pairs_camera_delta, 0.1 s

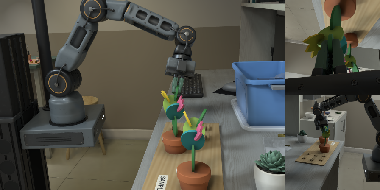R 117 -17 1075, -18 97 -15, 98 18 0, 6. Base. Camera 498, -5 -96 -28

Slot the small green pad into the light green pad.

position x=+2 y=+4 z=-3 rotation rx=+0.5 ry=+0.8 rz=+6.0 grip=-6 | base forward=+0 left=+0 turn_left=+0.0
